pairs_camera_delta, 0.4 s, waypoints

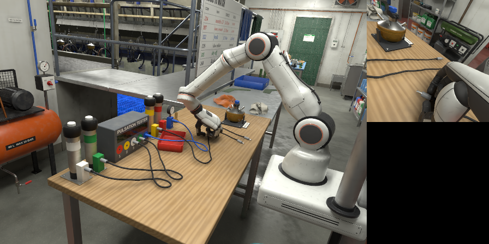R 133 82 1338, -7 82 57, 100 9 0, 9, tips 24 45 154, 25 89 156, 9 62 105, -14 57 93, -30 56 85. Base. Camera 531, 8 -93 -35

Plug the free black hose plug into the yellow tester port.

position x=+0 y=+2 z=+1 rotation rx=-0.1 ry=+0.0 rz=+0.0 grip=-7 thumb thumb_x=+0 thumb_y=+4 thumb_z=+0 index index_x=+0 index_y=-7 index_z=+1 middle middle_x=+0 middle_y=+0 middle_z=+1 ring ring_x=-1 ring_y=+0 ring_z=+0 little little_x=+0 little_y=+0 little_z=+0 | base forward=+0 left=+0 turn_left=+0.0
